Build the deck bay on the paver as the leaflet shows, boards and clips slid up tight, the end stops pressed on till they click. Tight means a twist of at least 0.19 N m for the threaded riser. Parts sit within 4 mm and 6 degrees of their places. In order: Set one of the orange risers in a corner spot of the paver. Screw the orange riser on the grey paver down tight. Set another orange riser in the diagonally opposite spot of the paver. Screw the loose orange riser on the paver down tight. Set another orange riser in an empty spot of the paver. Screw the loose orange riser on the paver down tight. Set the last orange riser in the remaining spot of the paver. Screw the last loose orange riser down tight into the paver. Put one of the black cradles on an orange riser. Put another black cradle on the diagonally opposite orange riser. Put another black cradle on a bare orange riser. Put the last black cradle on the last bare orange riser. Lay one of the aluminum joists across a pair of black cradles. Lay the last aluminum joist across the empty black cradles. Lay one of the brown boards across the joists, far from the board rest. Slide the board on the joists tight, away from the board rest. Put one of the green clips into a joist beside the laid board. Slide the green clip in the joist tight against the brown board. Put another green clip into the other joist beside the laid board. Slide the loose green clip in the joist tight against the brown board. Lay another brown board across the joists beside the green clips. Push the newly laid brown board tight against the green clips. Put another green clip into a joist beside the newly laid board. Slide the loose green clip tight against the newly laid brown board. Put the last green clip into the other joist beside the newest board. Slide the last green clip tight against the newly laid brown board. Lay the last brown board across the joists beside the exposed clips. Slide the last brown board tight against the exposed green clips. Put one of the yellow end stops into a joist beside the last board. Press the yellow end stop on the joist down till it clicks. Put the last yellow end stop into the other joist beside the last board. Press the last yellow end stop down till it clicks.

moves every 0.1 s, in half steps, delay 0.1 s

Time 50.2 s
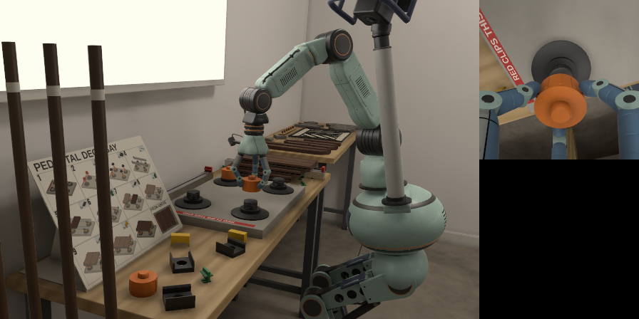C513 R510596581501600499593500537052t500467647i530517646m471517646e570489626

R503522504500494500500
R500508500
hold
hold
R496514498500496500500
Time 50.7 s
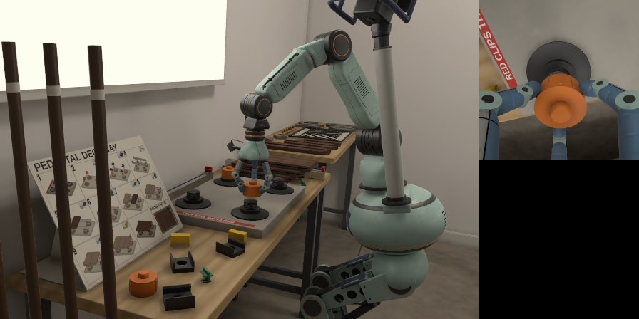C513 R510599582501600499592500539052t500467647i530517646m471517646e569490625

R494528499499494502500
R496534500
R499530502500502500500i483490495m515489494
R500520500500514500500
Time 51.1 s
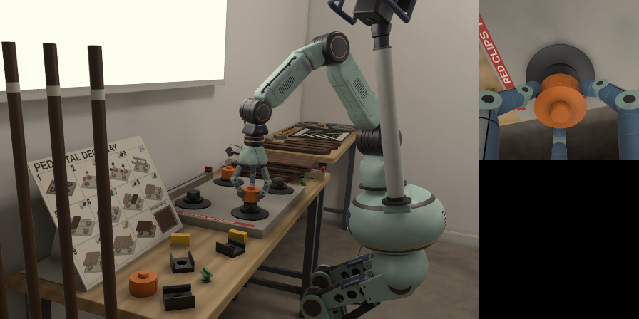C513 R509605582500600499591500542052t500467647i530517646m471517646e567492624

R500510500500532500500
R500506500500562500500
R502508501501588498500
R502508501501602498500
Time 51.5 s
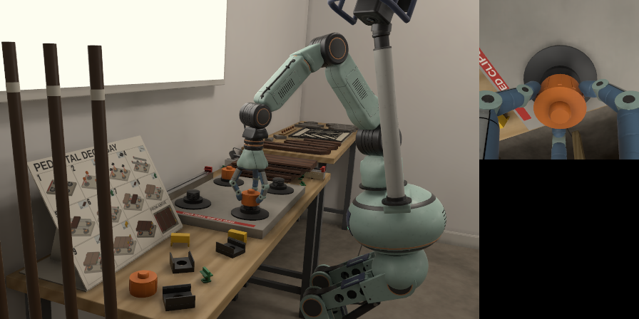C513 R509606582499600499600501509052t500467647i530517646m470517646e566492624

R502506501501612498500
R502506501501616498500
R502508501501616498500
R502508501500616500500
